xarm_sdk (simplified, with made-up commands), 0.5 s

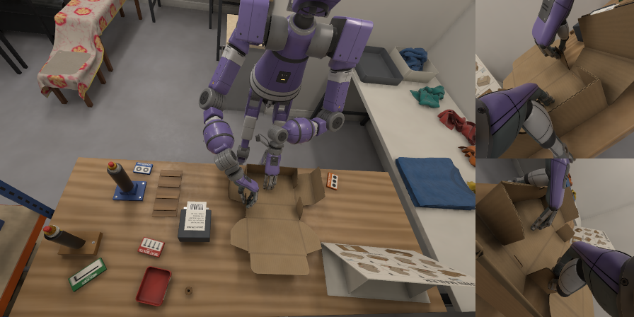R 574 -99 68, 54 4 -84, -8 100 0, 0, tips 15 39 124, 21 50 125, 4 50 125, -14 50 123. L 413 -10 17, 0 0 -100, -100 -7 0, 96, tips 15 12 123, 21 -105 125, 4 -107 125, -12 -107 122. Base. Camera 922 -210 937, -54 5 -84, -9 99 12
right.set_servo_cartesian([574.2, -98.5, 68.2, -179.9, 32.6, -175.6])
right.set_gripper_position(0)
right.move_thumb(14.6, 38.6, 123.7)
right.move_index(20.8, 50.4, 124.6)
right.move_middle(4.4, 50.5, 125.4)
right.move_ring(-14.0, 49.8, 122.9)
left.set_servo_cartesian([413.1, -9.5, 17.0, 179.9, -0.1, -85.8])
left.set_gripper_position(850)
left.move_thumb(15.3, 11.9, 123.1)
left.move_index(21.2, -104.8, 124.5)
left.move_middle(4.2, -107.2, 125.2)
left.move_ring(-12.3, -107.0, 121.5)
base.move(0.0, 0.0, 0.0)

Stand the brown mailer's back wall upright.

right.set_servo_cartesian([547.4, -100.1, 69.9, -180.3, 53.5, -176.5])
right.move_thumb(20.7, 74.7, 103.1)
right.move_index(18.9, 30.5, 113.7)
right.move_middle(4.9, 38.5, 118.8)
right.move_ring(-11.0, 39.8, 117.9)
left.set_servo_cartesian([410.9, -7.8, 5.7, 177.0, 0.0, -86.1])
left.set_gripper_position(846)
left.move_thumb(15.3, 10.6, 123.5)
left.move_index(21.7, -106.4, 123.7)
left.move_middle(6.3, -106.8, 126.8)
left.move_ring(-12.2, -106.4, 121.7)
base.move(-0.1, -0.1, 0.0)
